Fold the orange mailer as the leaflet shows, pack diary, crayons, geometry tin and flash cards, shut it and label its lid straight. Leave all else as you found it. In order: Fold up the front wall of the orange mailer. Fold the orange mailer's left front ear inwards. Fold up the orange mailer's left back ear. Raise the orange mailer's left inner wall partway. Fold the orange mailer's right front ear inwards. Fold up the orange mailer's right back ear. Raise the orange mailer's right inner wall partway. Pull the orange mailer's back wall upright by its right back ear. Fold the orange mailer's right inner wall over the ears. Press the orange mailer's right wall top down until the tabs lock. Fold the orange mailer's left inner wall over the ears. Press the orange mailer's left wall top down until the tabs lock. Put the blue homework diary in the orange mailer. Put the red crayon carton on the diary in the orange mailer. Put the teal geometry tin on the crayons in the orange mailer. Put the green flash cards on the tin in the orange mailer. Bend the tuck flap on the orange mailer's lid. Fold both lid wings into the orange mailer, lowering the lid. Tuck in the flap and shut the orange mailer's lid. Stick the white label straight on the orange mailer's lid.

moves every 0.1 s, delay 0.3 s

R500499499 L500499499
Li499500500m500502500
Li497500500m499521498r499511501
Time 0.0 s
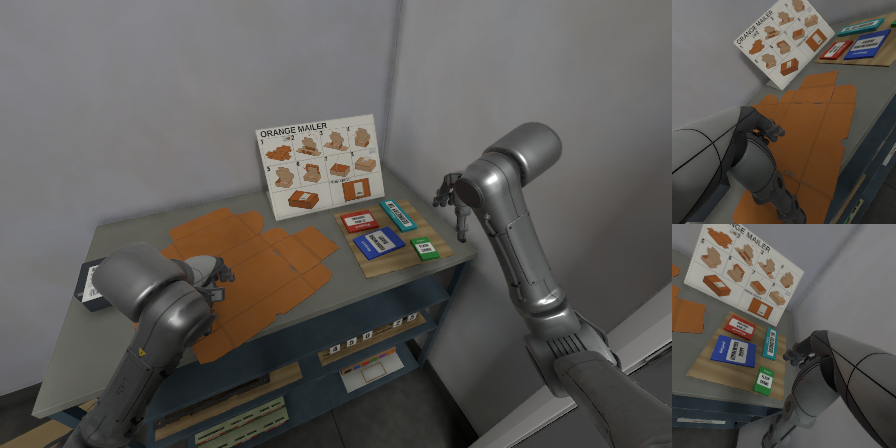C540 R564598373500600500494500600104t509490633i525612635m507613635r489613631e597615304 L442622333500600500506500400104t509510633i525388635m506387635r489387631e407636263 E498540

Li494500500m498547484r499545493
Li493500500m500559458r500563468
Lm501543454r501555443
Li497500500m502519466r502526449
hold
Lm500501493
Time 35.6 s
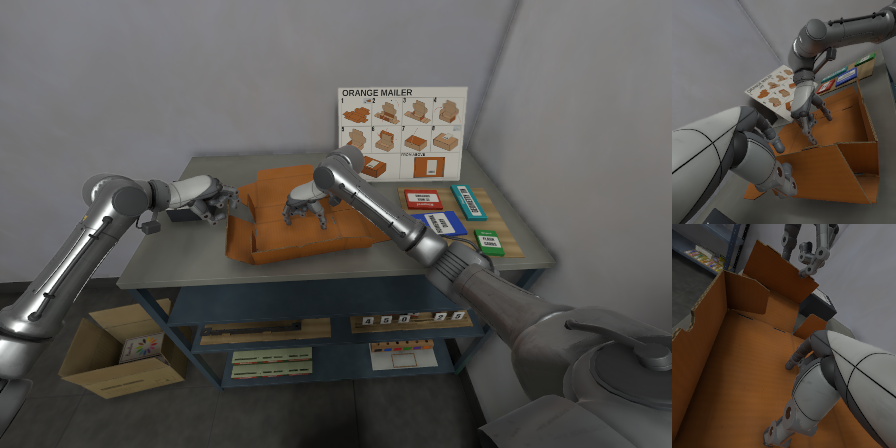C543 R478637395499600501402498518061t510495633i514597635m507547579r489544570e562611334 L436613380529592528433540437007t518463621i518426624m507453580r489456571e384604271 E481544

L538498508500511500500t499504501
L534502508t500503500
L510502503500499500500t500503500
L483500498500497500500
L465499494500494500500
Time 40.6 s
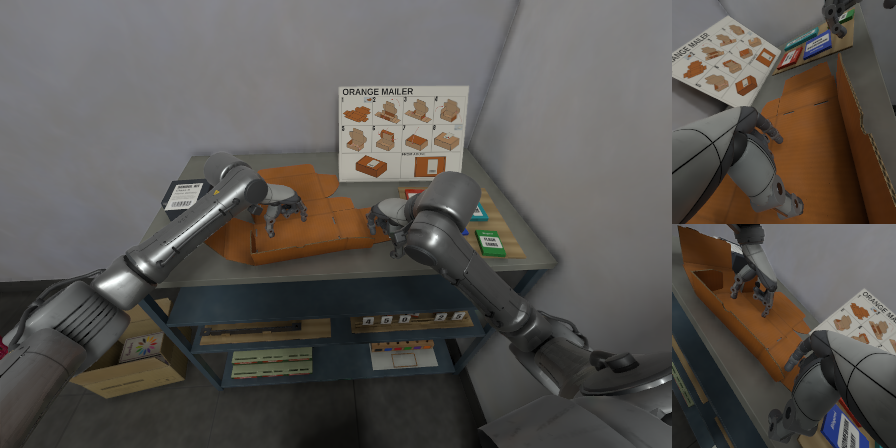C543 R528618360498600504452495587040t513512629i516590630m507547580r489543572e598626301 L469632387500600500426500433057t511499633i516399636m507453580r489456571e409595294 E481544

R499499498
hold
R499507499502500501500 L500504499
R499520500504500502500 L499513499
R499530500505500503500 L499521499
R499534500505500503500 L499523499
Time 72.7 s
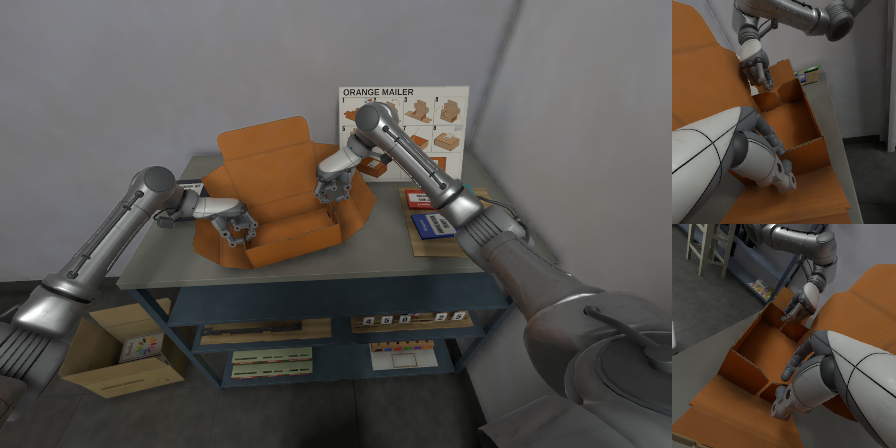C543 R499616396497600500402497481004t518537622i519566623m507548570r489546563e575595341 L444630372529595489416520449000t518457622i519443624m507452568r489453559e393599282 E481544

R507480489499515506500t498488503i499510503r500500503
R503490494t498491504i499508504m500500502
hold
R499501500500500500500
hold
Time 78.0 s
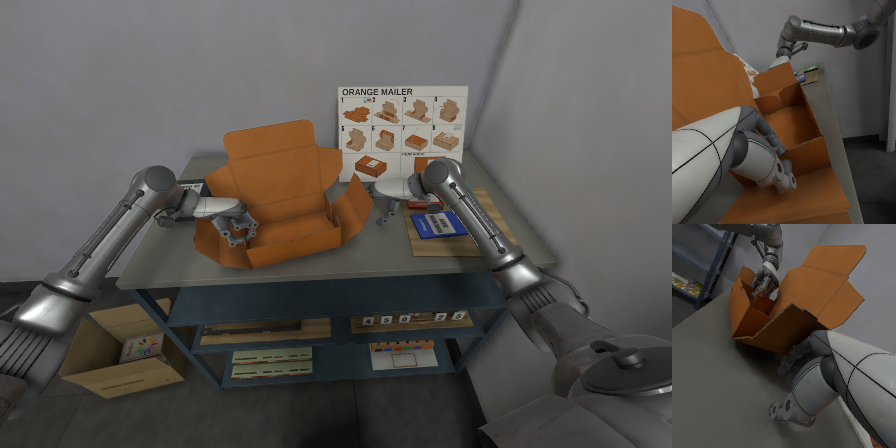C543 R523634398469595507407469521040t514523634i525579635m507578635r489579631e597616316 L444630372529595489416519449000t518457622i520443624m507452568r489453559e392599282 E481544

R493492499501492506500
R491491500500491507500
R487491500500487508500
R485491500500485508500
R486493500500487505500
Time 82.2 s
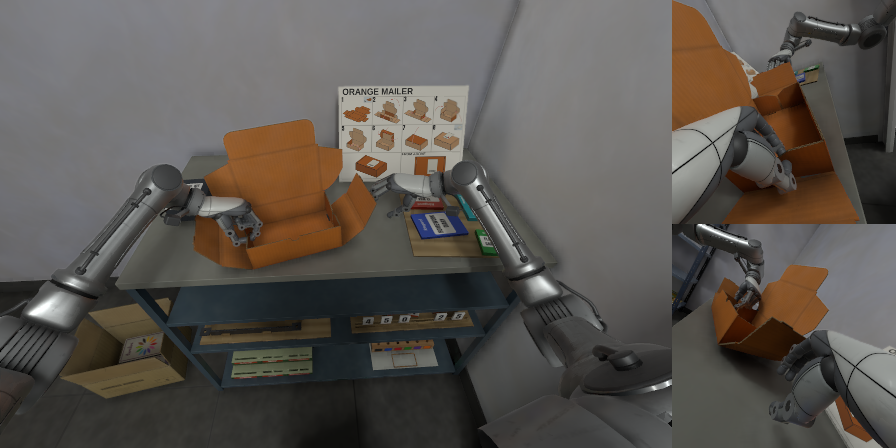C543 R533627400457589514416454528040t514523634i525579635m507579636r489579631e602618309 L446631372529595487416519449000t518458622i520443624m507452568r489453559e394598283 E481544

hold
R499499499
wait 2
R497499498
R494499497 L501506497498499501500
R492499497500500501500
R492500497 L501506498497500501500
R493500497 L501506498497500501500
R493500498501500501500 L502506498498499502500
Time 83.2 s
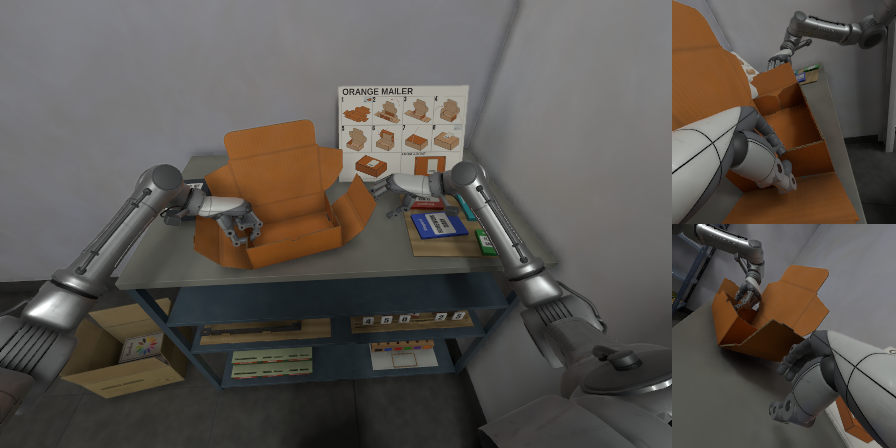C543 R532627399457589514416454528040t514523634i525579635m507579636r489579631e602619309 L446631372528595487416518449000t518458622i520443624m507452568r489453559e394598284 E481544

R495499499 L501506497498499501500
hold
hold
hold
R490492497501497503500
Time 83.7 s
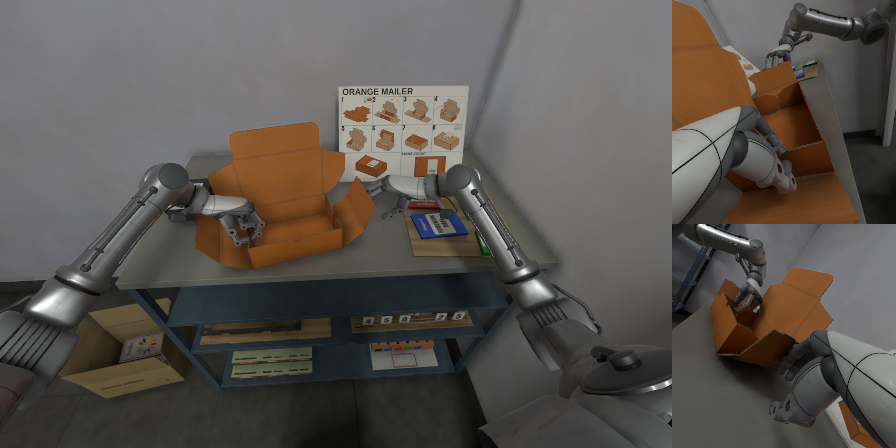C543 R529627399455588515416453528040t514523634i525579635m507579636r489579631e601620308 L447631373524596486415514449000t518458622i520443624m507452568r489453559e395597285 E481544

R481485496502493507500
R478485497502488508500
R481488498502484508500
R482492499501482508500
R482493499501482508500
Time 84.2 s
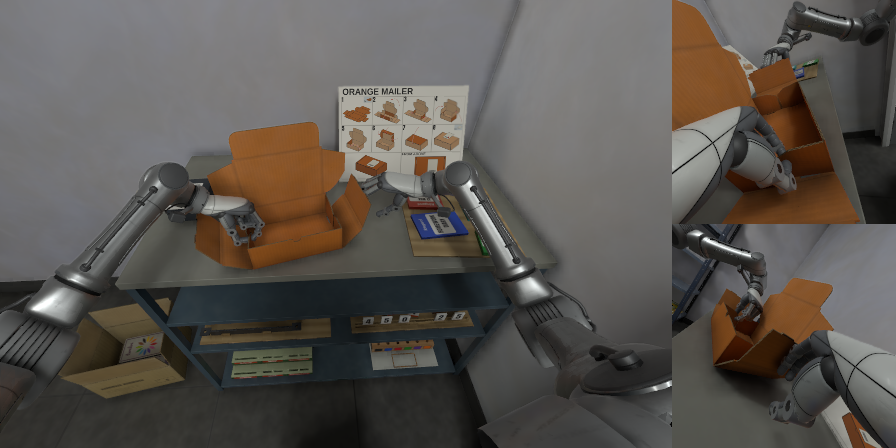C543 R524623398449585513418447522040t514523634i525579635m507579636r489579631e599620310 L447631373524596486415514449000t518458622i520443624m507452568r489453559e395597285 E481544

R481495499500483508500
R481496499500483507500
R478498498499483506500
R475500496499485505500
R472503494500489503500
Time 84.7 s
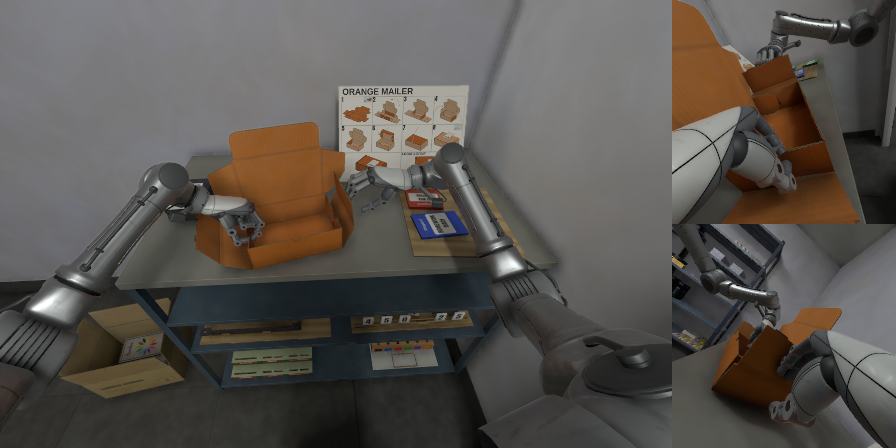C543 R514620396436576496424435496039t514523634i525578635m507579636r489579631e590616320 L447631372524596485415514449000t518458622i520443624m507452568r489453559e395597285 E481544

R470504492500492500500i501502501
R473505492501495494500
R478504493503497489500i501503501
R485504495505499484500i499500500m500502501
R491504497505500482500
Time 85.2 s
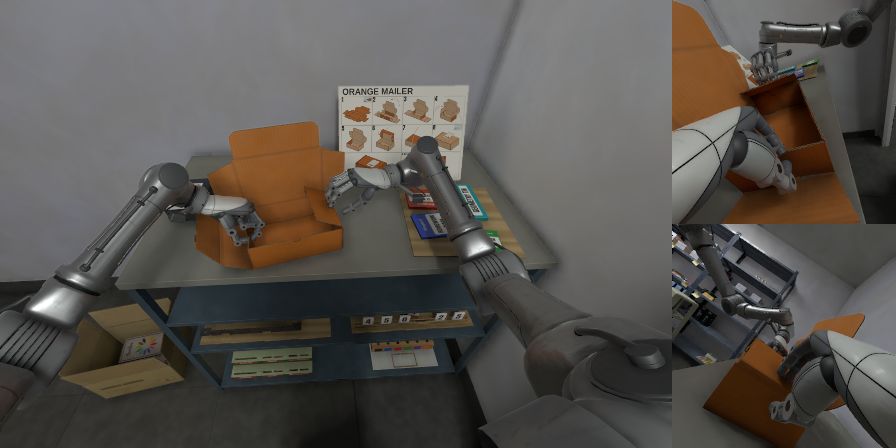C543 R501620393434572481430431481039t514523634i525578636m507577635r489579631e577612329 L447631372524596485415513449000t518458622i520443624m507452568r489453559e395597284 E481544

R494504498505500481500m499501500
R494505498505500481500
R494506498505500481500
R495509498505500481500m500499500
R495511498506500481500i501499499
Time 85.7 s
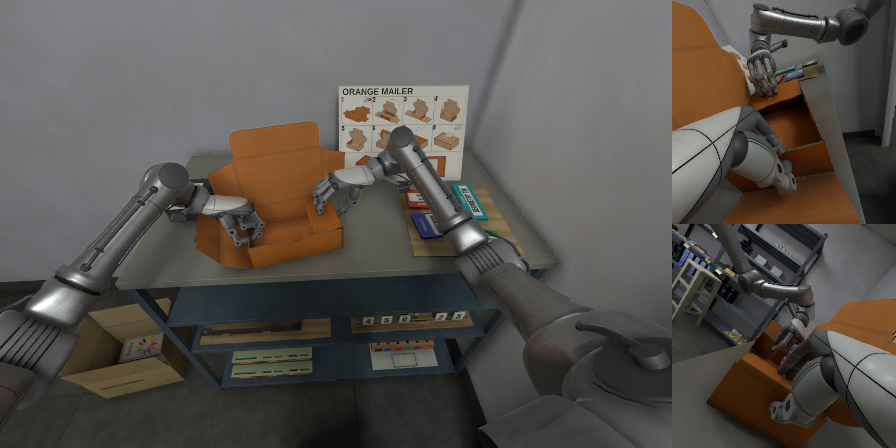C543 R496623392458590487414456474041t514523634i524579636m506580635r489579631e576608332 L447631372524596485415513449000t518458622i520443624m507452568r489453559e395597285 E481544

R495513498506500481500
R497517499505500483500
R500520500504500486500m500499500
R501514499502500492500m500498500
R501505499501500497500
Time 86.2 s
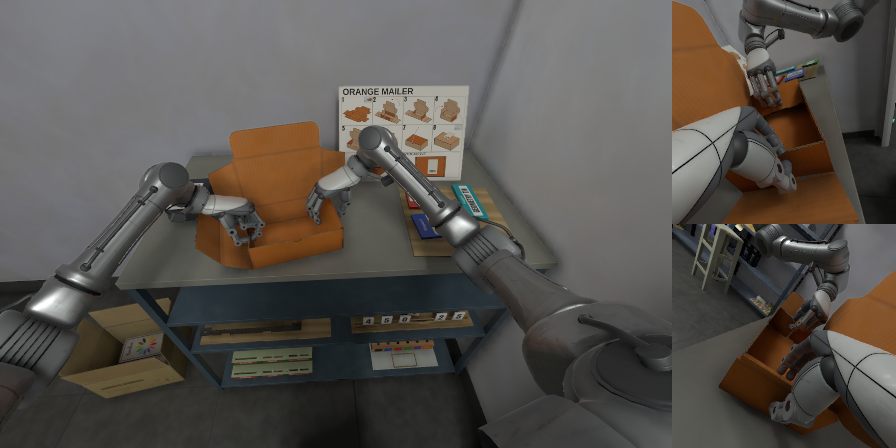C543 R495629392490599497405489471040t514523634i525578635m506580635r489579631e574603336 L447631372524596485415513449000t518458622i520443624m507452568r489453559e395597285 E481544

Rm501499500
Ri500500501
Ri500501501r500499500
Rt501504500i500498500r500496500
R500500500t501505500i499494500r500495500
R501500500m499500500r500495500
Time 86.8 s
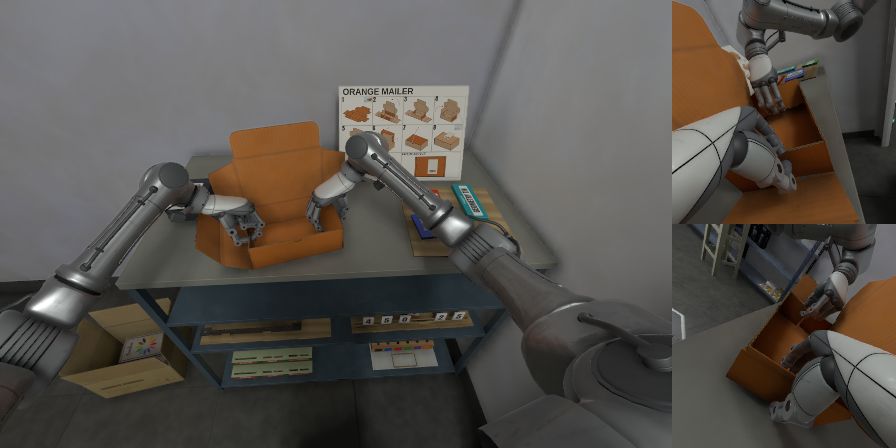C543 R496634392500600500404499471040t514523634i525579635m507579635r489579631e573602337 L447631372524596485415514449000t518458622i520443624m507452568r489453559e395597285 E481544

R502500500t501504500i499500500r500500499
R502499501t500499500i500498499r500499500
R502499501t501513497i499490498m500496499r500497499
R502499501t502525492i499482496m500492498
R503500501t503533488i498477494m500489497r500494498
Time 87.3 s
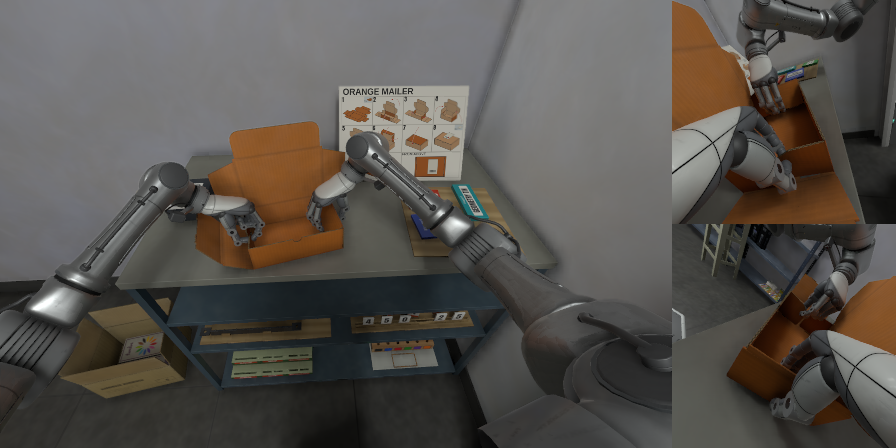C543 R497634392499600500404499471034t515528634i525578636m506579635r489577631e573602337 L447631372524596485415514449000t518458622i520443624m507452568r489453559e395597285 E481544

Rt503529488r500494499
R501499500t502528489i498479493m500491498r500495499 Lt501488496
R500499500t502527489i498479493m500492498r500496499
R500499500t501525490r500495499
R501499500t501525490
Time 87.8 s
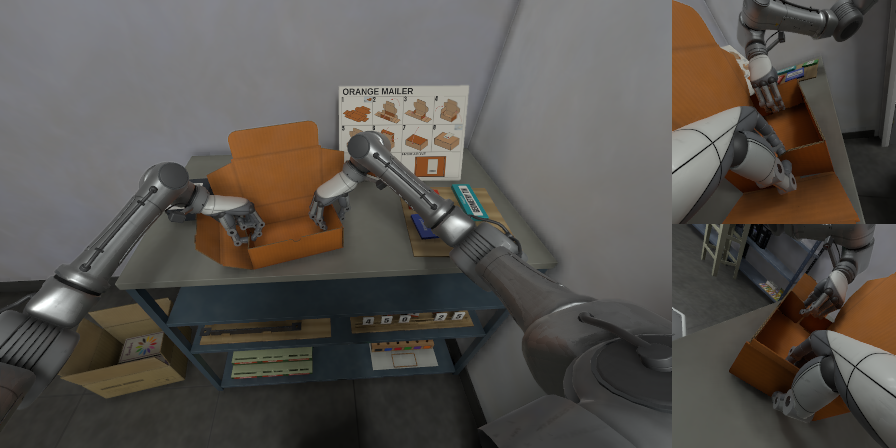C543 R498634393500600500404500471020t516536632i525572635m506573634r489573631e573602337 L447631372524596485415513449000t518458621i520443624m507452568r489453559e395597284 E481544

Rt501525490i497481493
Rt501526489i497479492m500491497r500495499
Rt501526489
Rt501526489
Rt501525490r500495499 Lt501490497i502509495
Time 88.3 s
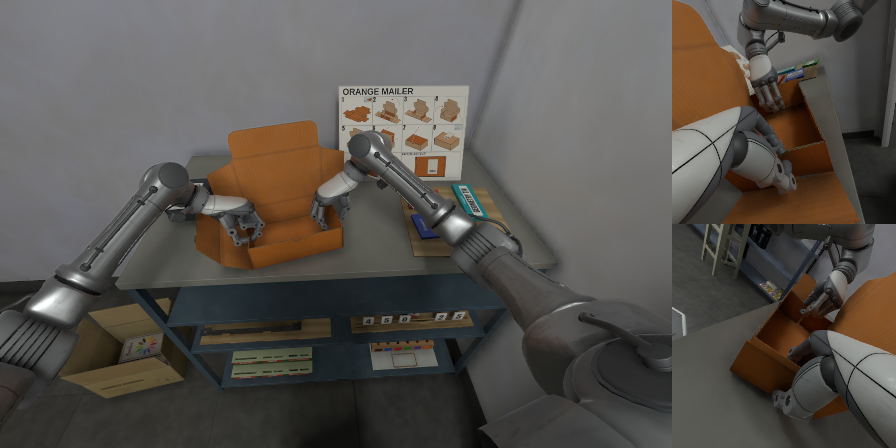C543 R498634393500600500404500471017t517538632i525570635m506572634r489571631e573602337 L447631372524596485415514449000t518458622i520443624m507452568r489453559e395597285 E481544

Rt501525490i497480493 L500503498t500496499i500504498
Rt500525490 L500500498t500501500i499500500
Rt500525490r500494498 L500497498i500499500
Rt500525490 L500493498t500501500i500499500
Rt500525490 L500482497t500501500i500499500
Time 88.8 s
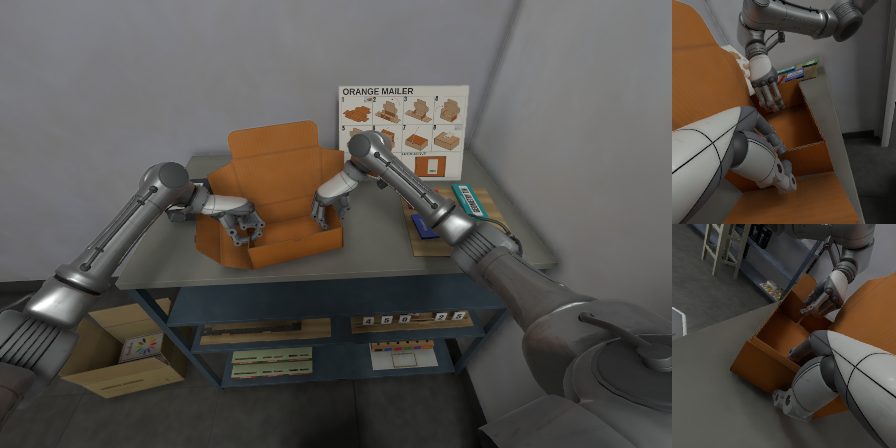C543 R498634393500600500404500471015t517538632i524569635m507570634r489570631e573602337 L447631372524596485415513449000t518458622i520443624m507452568r489453559e395597285 E481544

Rt500525490 L501470497501498500500t500503500i500497500
Rt499525490 L504467496503493501500t499507500i499492500m500501503r500501502
Rt499524490 L508471493505488502500t498510500i498489500m500501506r500501505e486499490
Rt499524490 L510479491507485502500t498512500i498488500m500500506r500501505
Rt499524489i499480492 L510484491508484502500t498512500i498488499m499500507r500501506
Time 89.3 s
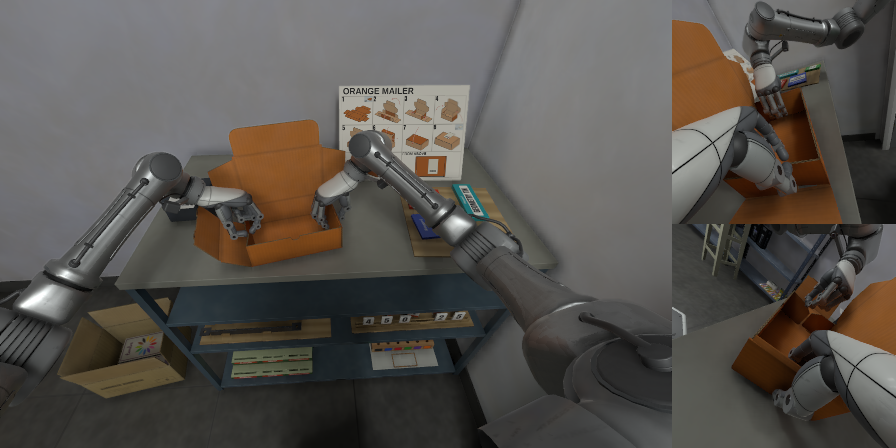C543 R498634393500600500404500471014t517539632i524569635m507569634r489569631e574602336 L448622371525596486417514447000t518462622i519440624m507452568r489453560e393595284 E481544

Rt498524490 L511487491508483503500t498511500i499489499m499500506r500501505
Rt498524490 L512488491508483503500t498511504i499489501m500501505r500501505
Rt498524490 L512488491508483503500t498508504i499490504m500500503r500502504
Rt498524490 L512488492508484502500t499504502
Rt498524490 L513488492508484502500t500502501i500497502
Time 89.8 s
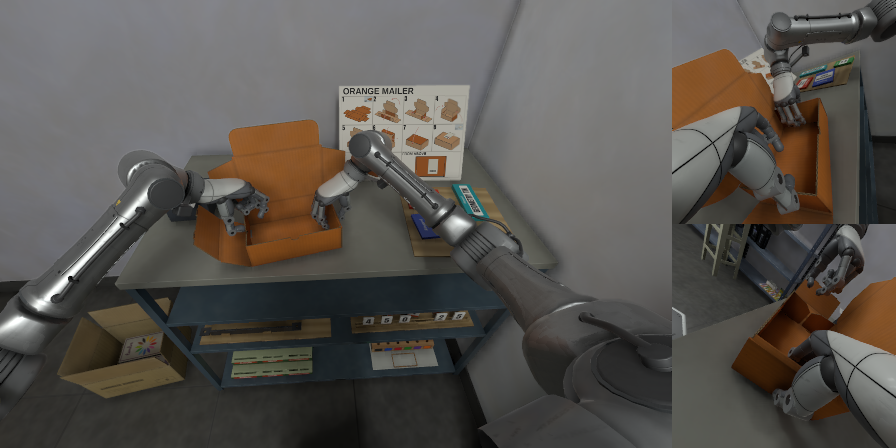C543 R498634393500600500404500471013t517539632i525568635m507569634r489569630e574602337 L453613369521598505434517427025t515478622i517422623m506453578r489455568e387598277 E481544

Rt498524490 L512488492507484503500
Rt497524490 L508492494505489502500
Rt497523490
Rt497523490
Rt497523490
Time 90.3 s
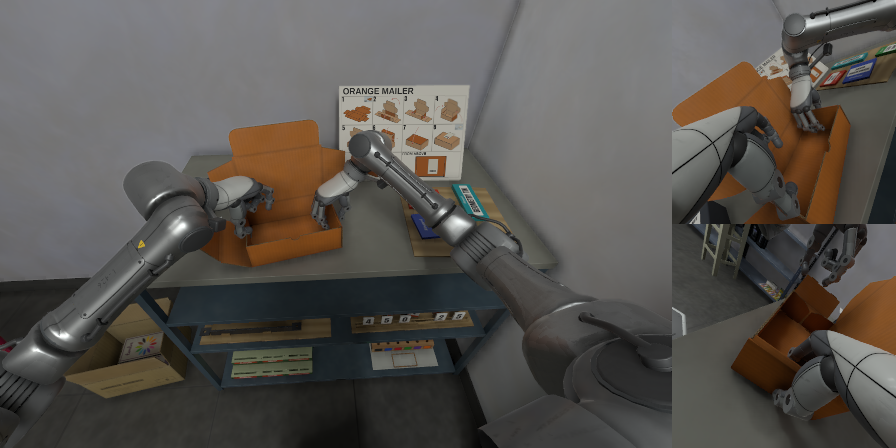C543 R498634393500600500404500471013t517539632i525568635m507569634r489569630e574602337 L459607366512597522456525414035t514485626i516414627m507453580r489457571e391606274 E481544

Rt497523490
Rt497523490
Rt496523490 Li500499501
Rt496523490 Lt499504504i501494505m500500510r500501504
Rt496523490 Lt497513507i504484508m499491531r499499524
Rt496523490 Lt496519507i505482507m499462550r498473553
Rt496523490 Lt496520503i506486503m500439543r499444555
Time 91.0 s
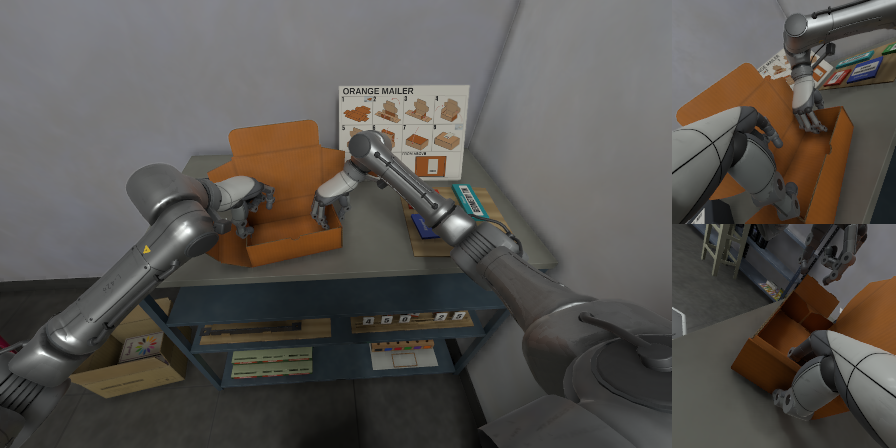C543 R498634393500600500404500471013t517539632i525568635m507569634r489569630e574602337 L459607366512597523457526414036t514485626i516413627m507453580r489457571e392607273 E481544

Rt496523490 Lm501445523r500433534
Rt495523490 Li503495500r501459509
Rt495523490 Li502495500m500489500r501481498
Rt495523490 Lt500501500m500496500r501492498
Rt495523490 L500499498500499500500t500497501i501502501m500501500r500498499
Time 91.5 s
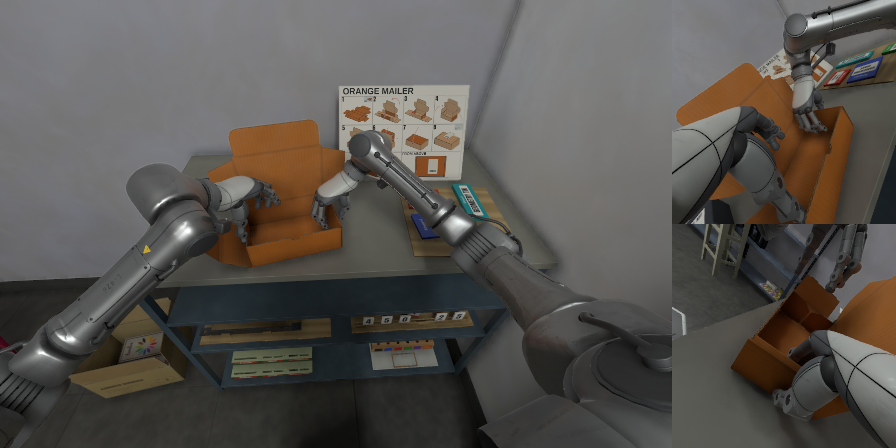C543 R498634393500600500404500471013t517539632i525568635m507569634r489569630e574602337 L459607366512597523457526414096t509508633i523392635m506399636r488408633e392607273 E481544

Rt495523490r501496499 L507500499502495500500t501493501i500506501m500506500r500504500
Rt495523490 L517501500505491499500t502490501i500509500m500509500r500509500
Rt494523490 L524502500507488499500t502489500i500510500m500510500r500510500
Rt494522490 L526502500508487499500t501491500i500509500m500511500r500511500
Rt494522490 L525502499508486499500t501491500i500509500m500511500r500511500
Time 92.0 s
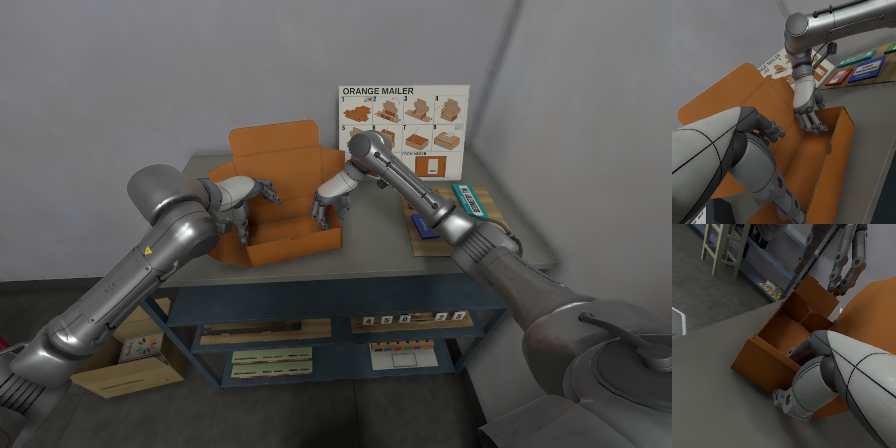C543 R498634393500600500404500471013t517539632i525568635m507569634r489569631e574602337 L460607366511596524459527413100t509507634i525391636m506390635r489391631e394608274 E481544

Rt494522491 L524502500507487499500t502491500i500510500m500511500r500511500
Rt494522491 L524502500507487499500t502491500i500509500m500511500r500511500
Rt494522491 L525502500508487499500t501491500i500509500m500511500r500511500e529509503
Rt494524490i497479492m499493497 L525502500508487499500t502491500i500510500m500511500r500506500e522502507
Rt494524490 L524502500507487500500t501491500i500505500m500505500r500505500e518497511
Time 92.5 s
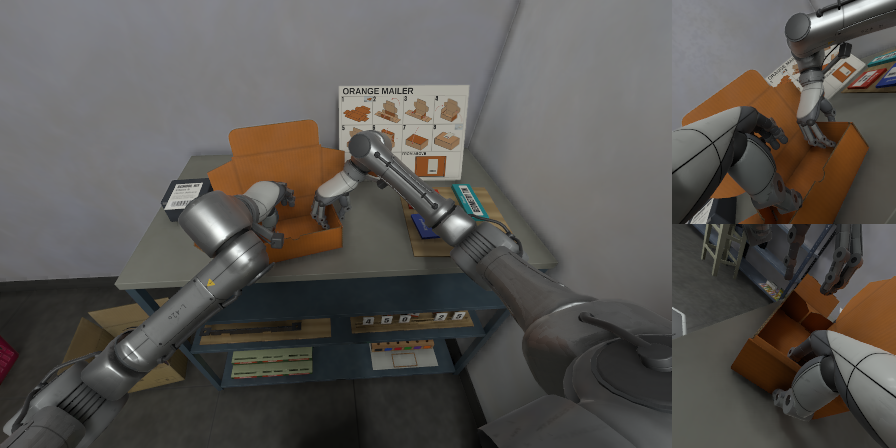C543 R498634393500600500404500471013t517539632i525568635m507569634r490569631e574602337 L472608367506592538481539410068t512492634i525407636m506407636r489408631e410619275 E481544

Rt494524490 L524503500507487499500t500497500i500505500m500504500r500504500e519495513
Rt494524491m500493498r500496499 L525503501507487499500t501497500i500504500e524498510
Rt493524491 L529507502507489499500i500505499m500502499e532502507
Rt493524490 L532512504506490499500t500500499i500502500e537504504
Rt493524490r500496499 L530516505504493499500t500499500e532503502
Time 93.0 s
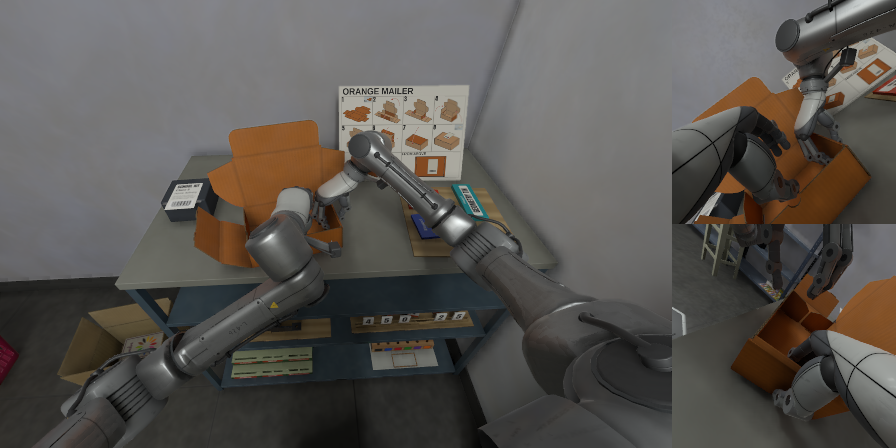C543 R498634393500600500404500471013t517539632i525567635m506568634r490568631e573602337 L484609369496586550503550414044t514479634i525418636m506420636r489419631e422620279 E481544

Rt493525489 L524517505i500499500m500499500
Rt493525490 L514512503
Rt493524490 L506505500
Rt493524490r500495499 L500500499
Rt493524489
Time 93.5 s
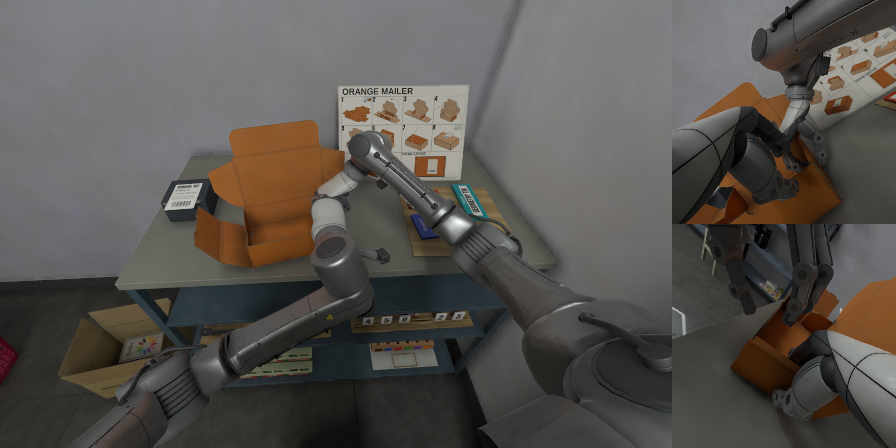C543 R498634393500600500404500471013t517539632i525567635m507568634r490568631e573602337 L498616372489582556516557420040t514478634i525422636m506422635r489421631e437622281 E481544

Rt492524489
Rt492524489
Rt492524490r500495498
Rt492524490 L499498498
Rt492524490
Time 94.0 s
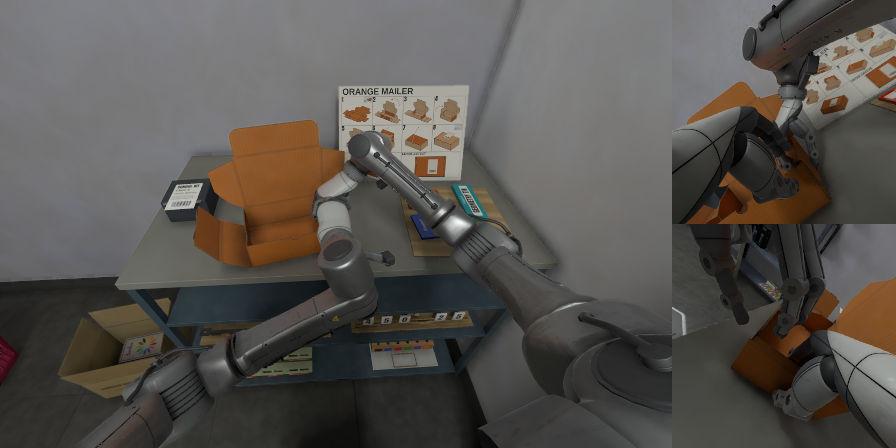C543 R498634393500600500404500471012t517539632i525567635m507568634r490567631e573602337 L500617373490582556516557420040t514477634i525422635m506421635r489421631e439622281 E481544

Rt492524490i498481492
Rt492524490 L499499499
Rt492524490
Rt492524490 L498502500
Rt492524490 L497508502500502500500
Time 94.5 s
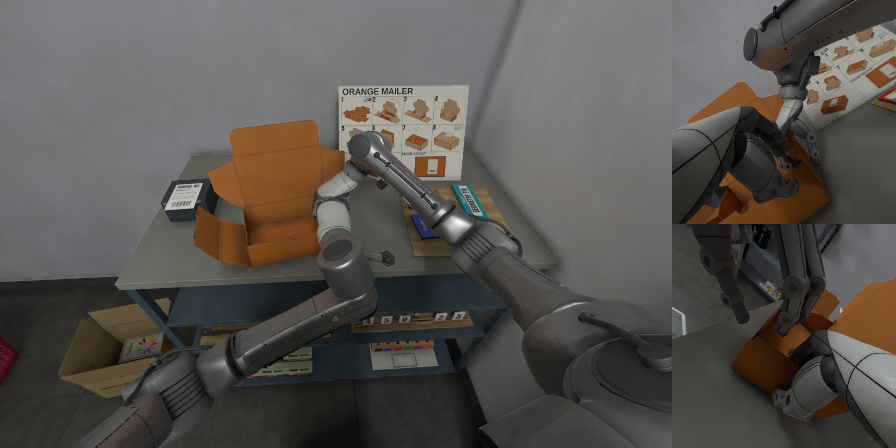C543 R498634393500600500404500471012t517539632i526566635m507567634r490567631e573602337 L500617372490582556516557420040t514477634i525422635m506421635r489421631e439622281 E481544

Rt492524490 L497512503
Rt492524490 L498511501
Rt492524490 L499509499500501500500
Rt492524490 L500508499
Rt492524490 L500508499
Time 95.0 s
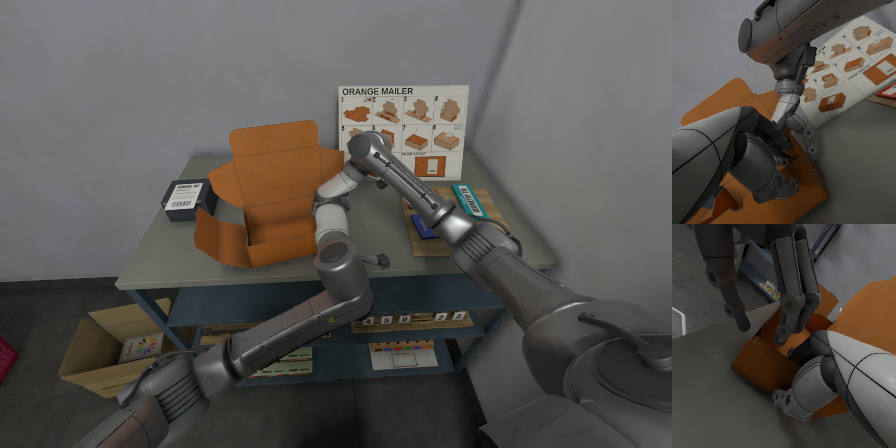C543 R498634393500600500404500471012t517539632i526566635m507567634r490567631e573602337 L499621374490582556514557419040t514477634i525422635m506421635r489421631e437623280 E481544

Rt492524490i496482493 L499508498
Rt492524490 L499508498e497500500
Rt492525490 L499507499
Rt492525490m500495498 L499506499i501500500
Rt493525490
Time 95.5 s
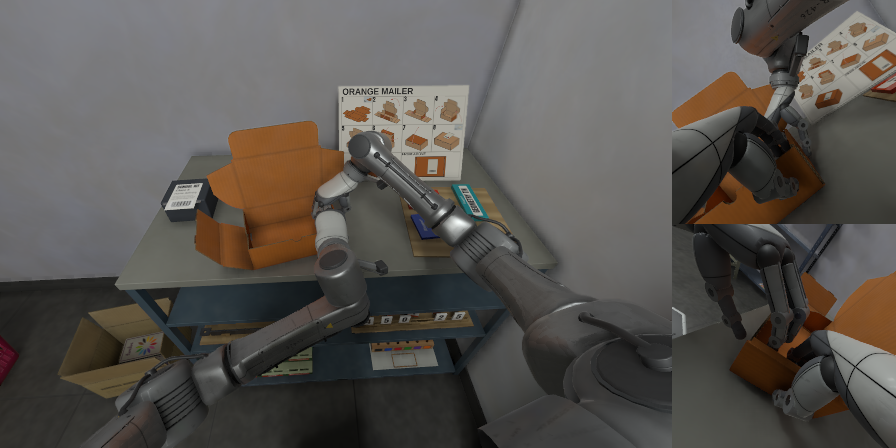C543 R498635393500600500404500471012t517538632i526566635m507567634r490567631e573602337 L499626374491582556513557419040t514477634i524421635m506421635r489421631e437624278 E481544

R499498498t493525490
Rt493525490
Rt493527489i498481493m499494498
Rt493527489
Rt493527489
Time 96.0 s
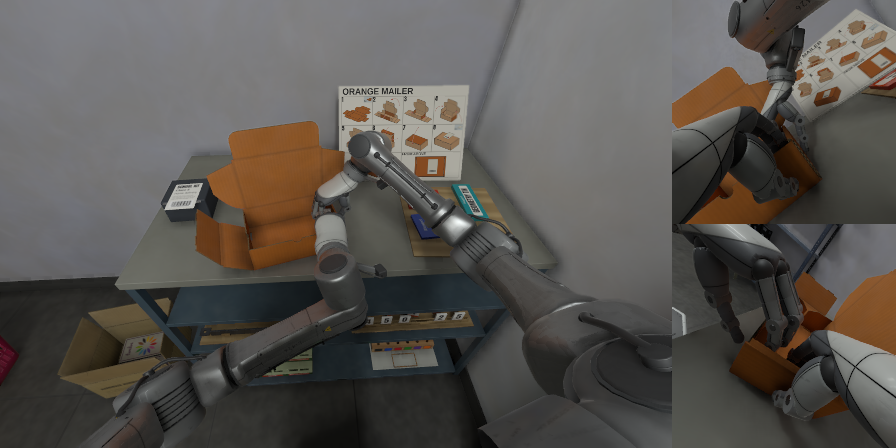C543 R498634393500600500404500471012t517538633i525565635m507567634r490567631e573602337 L499628374491582556514557419040t514477634i525421635m506421635r489421631e436625278 E481544

Rt493527489i496483493
Rt493527489
Rt493528489
Rt493527488
Rt493527488i497483492
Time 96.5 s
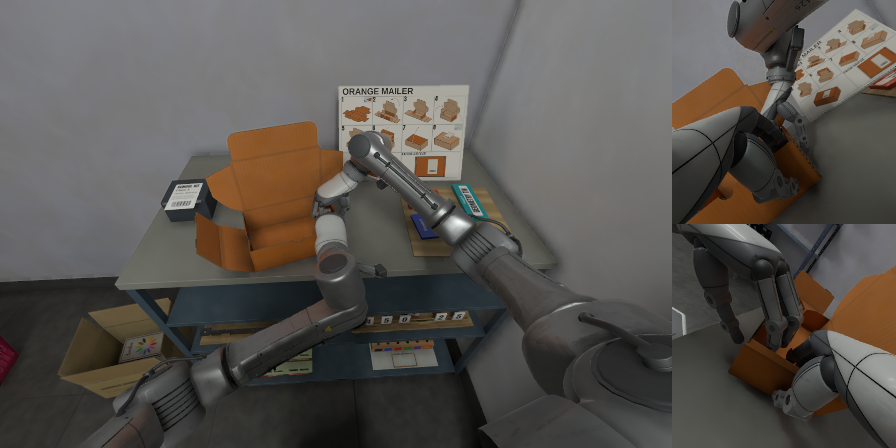C543 R498634393500600500404499471011t517538633i526564635m506566634r490567631e573602337 L499628374491582556513557419040t514477634i525421635m506421635r489421631e436625278 E481544

Rt493527488
Rt493527488
Rt493527489
R499497498t493527489
Rt493527489 Li499500501
Rt493527489
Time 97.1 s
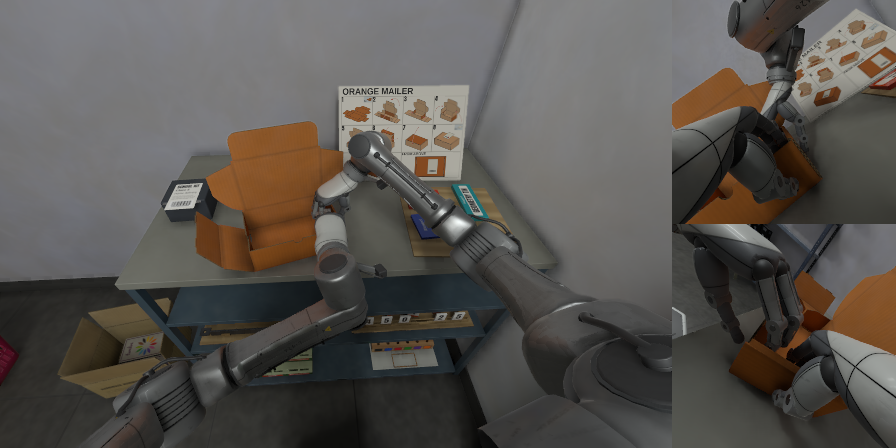C543 R498634393500600500404500471011t517538633i526564635m506566634r490567631e573602337 L499628374491582556514557419040t514477634i525421635m506421635r489421631e436625278 E481544

Rt493527489
Rt493527488 Li500500499
Rt493527488 L498498498i501500499
Rt493527488 L496495498
Rt493527489 L496486498
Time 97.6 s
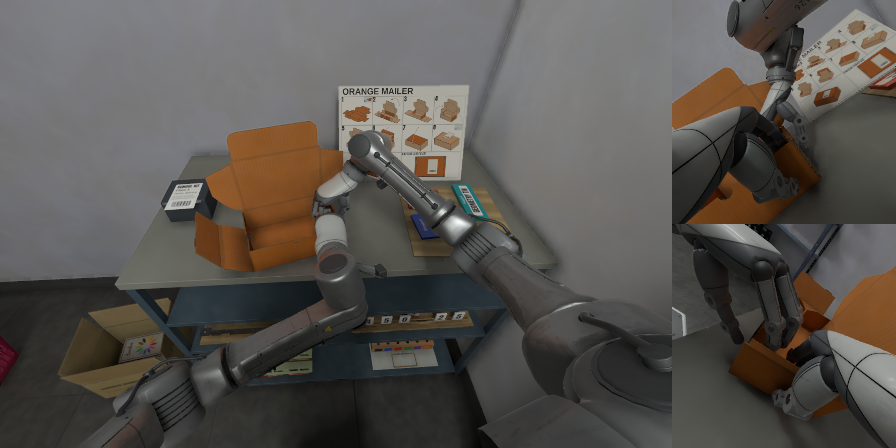C543 R498634393500600500404500471011t517538633i526564635m506566634r490567631e573602337 L499628374491582556513557419040t514477634i524422636m506421635r489421631e436625278 E481544

Rt493526489i496482492m500494497 L498477498
Rt493526489 L505475497501497500500
R500499499t493526489 L511480497501494500500e517489514
Rt493526489 L511488497500494500500e513489514
Rt492526489i498481492 Le506493508
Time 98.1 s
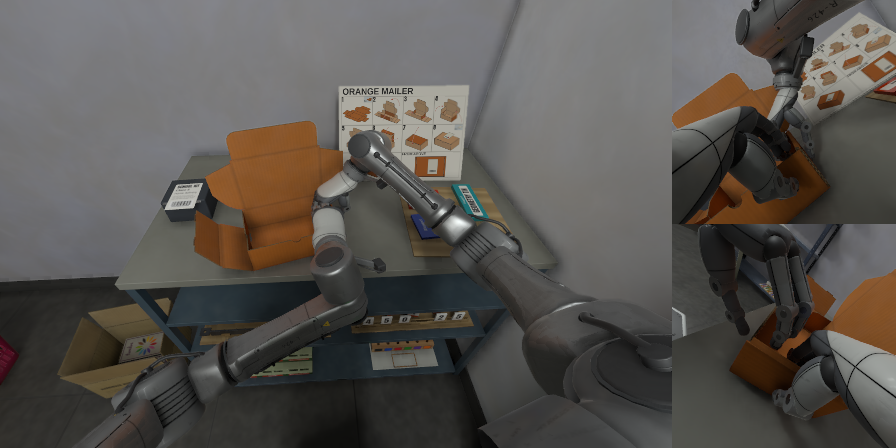C543 R498634393500600500404500471011t517539633i525565635m506566634r490567631e573602337 L498622373491582556514557419040t514477634i525422635m506421635r489421631e436624279 E481544

Rt492526489m500495498
Rt492526489
Rt492526489
Rt492526489i496482493 L499503499500502500500
Rt492526489 L498509500500505500500
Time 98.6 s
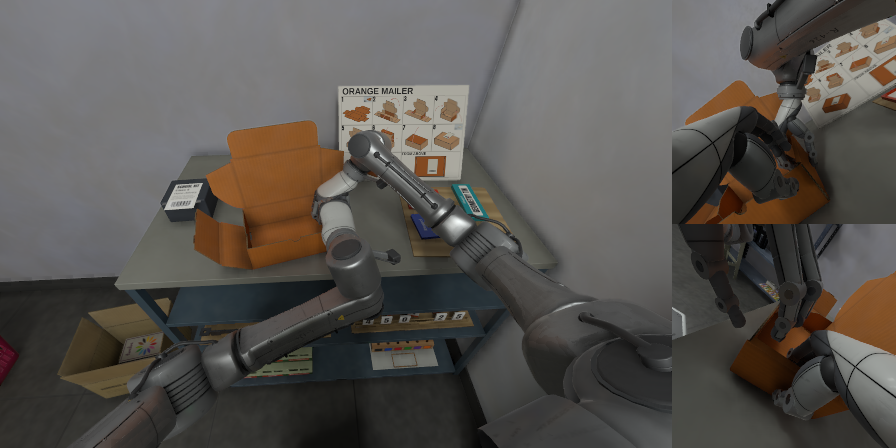C543 R498634393500600500404500471010t517539633i526564635m506566634r490566631e573602337 L501618373487582556519557420040t514477634i525422635m506421635r489421631e440620283 E481544

Rt492526489 L497511499
Rt492526489i497482492 L498510499
Rt492526489i497481492 L499509498
Rt493527489m500494498 L500508499
Rt493527489 L499509499
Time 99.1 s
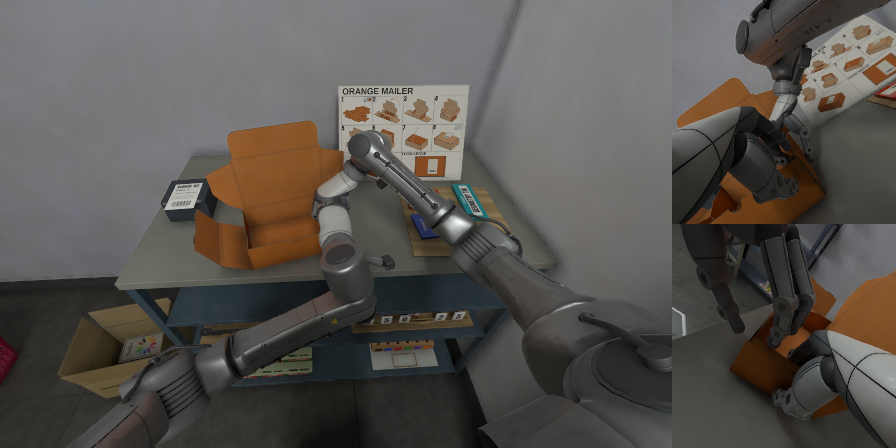C543 R498634393500600500404500471011t517539633i525565635m507566634r490566631e573602337 L501621373490582556515557419040t514477634i525422635m506421635r489421631e438621281 E481544

Rt493527489i496481492 L499510500i500504500
Rt493528488 L498512500499500501500
Rt493528488i496481492m500494498 L497514501498500501500i499508500
Rt493528488i497481492 Li499510500
Rt493528488 Li499513500
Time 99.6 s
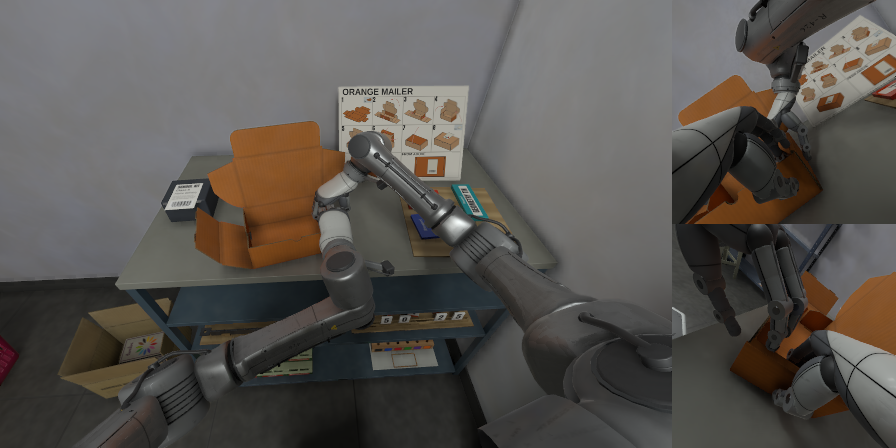C543 R498635393500600500404500471009t517539633i525563635m507565634r490565630e573602337 L501623373490581558515559421043t514477634i525416635m506421635r489421631e437623280 E481544

Rt493528488i498481492 Li500515499
Rt493528488 Li500516499
Rt493528488 Li499517498
Rt493528487 Li499519498
Rt496519493i498488495m500497499 L497512503i499520498
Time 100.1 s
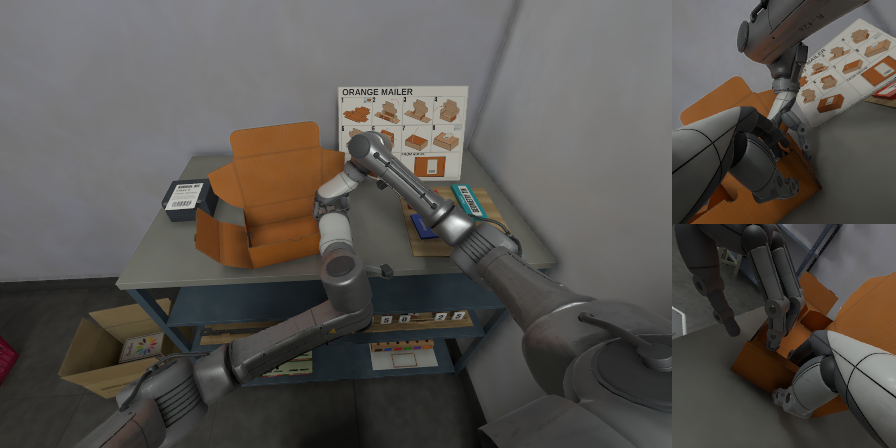C543 R498635394500600500404500471007t517540633i524561635m507563634r490564630e573602338 L501624373490580560515561422044t514477634i525414636m506421635r489421631e437624280 E481544

Rt498504499i500497499m500499500r500499500 Li499521497
R497497498t500499500i500501500m500501500r500501500 Li499522497
Li499523496
Rt500501499i500502500m500502500r500502500 Li499524496
Rt500501499i500502500m500502500r500502500 Li499524495
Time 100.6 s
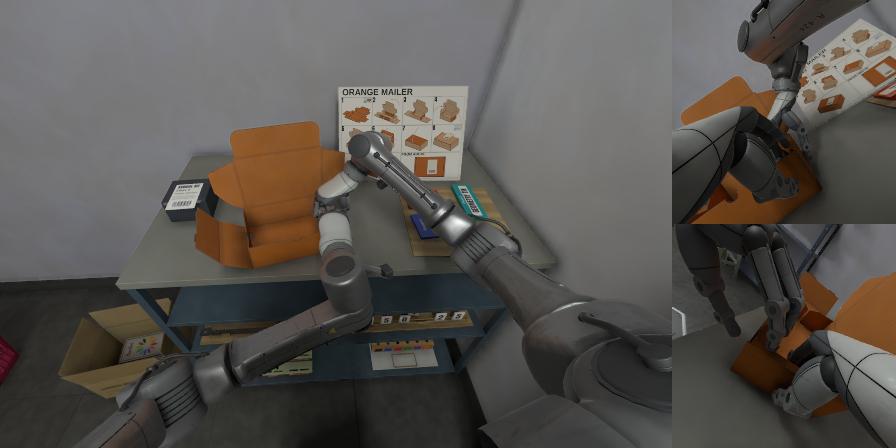C543 R498634394500600500404500471008t517538634i525561635m507563634r490563630e573602338 L501624373490579560515561422043t514477634i525415636m506421635r489421631e437624280 E481544

Rt500499499i500504500m500504500r500504500 Li498525495
Rt499496500i500507501m500506501r500507501 Li498526494
Rt499495500i500507500 Li498527494
Rt499495501r499503501 Li498528493
Rt500497500i500503500m499502500 Li498528493
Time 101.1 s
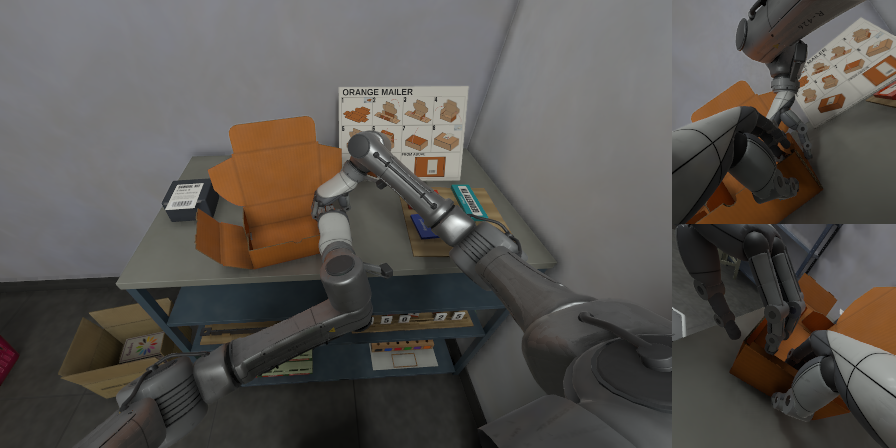C543 R498634393499600500404499471015t516534633i525565635m507567634r490567630e573602338 L501624373490579560515561422043t514477634i525416636m506421635r489421631e437624280 E481544

Rt500499500 Li498529493
Li498530492
R499500500
R499495500 L499512501i497531491
R499479499r500501500 Li497532491
R500463500
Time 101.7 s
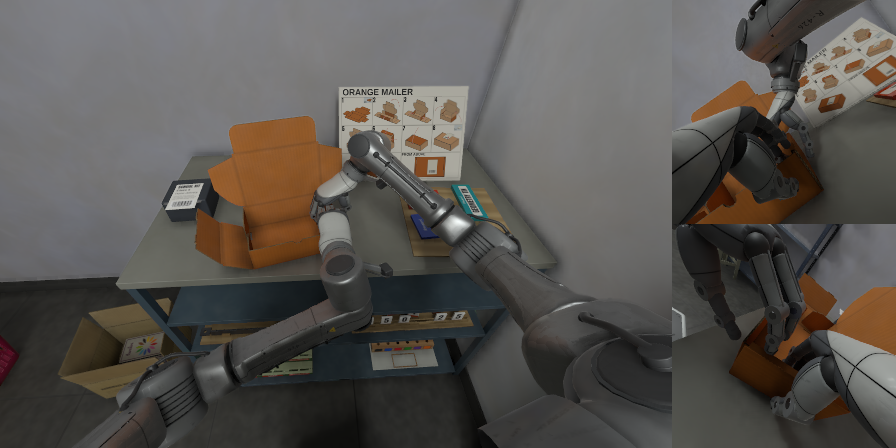C543 R498634393499600500404499471026t515529634i525572635m506572635r489572631e573602338 L501624374490579560515561422042t514477634i526417636m506421635r489421631e437623280 E481544

R501455500 Li497532491
R504461501 Li496532490
R513476505500498500500
R519494507500497500500
R514506505 Li497533490
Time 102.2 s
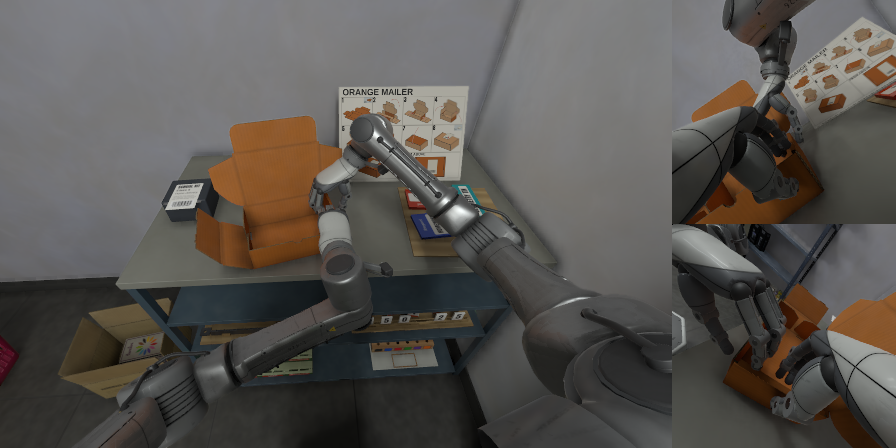C543 R498622393500600500404500471026t515529634i525572635m506572635r489573631e574597341 L501624374490579560515561422042t514477634i526418636m506421635r489421631e437623280 E481544

R504511502
R499512500
R499511499 L497513500
R500514499t500500501m500500501 L497515500
R500518500 L497516500i499533490
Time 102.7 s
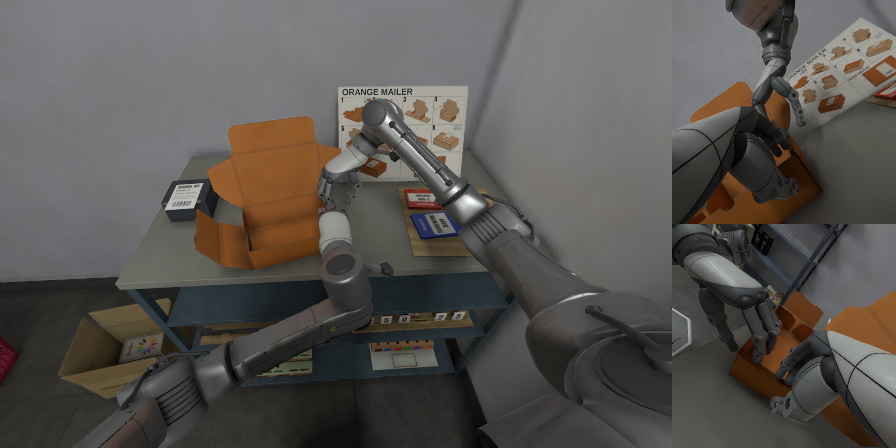C543 R503618396499600500405499469026t515529634i525572635m506572635r489573631e576594341 L501624374490579560515561422042t514477634i524418635m506421635r489421631e437623280 E481544

R501521500499500498500i501504502 L497518500i499533490
R502524501i501506503 L497518501
R502524501i501508504m501504503 L497518502
Ri501511505m501506504
Ri501513505
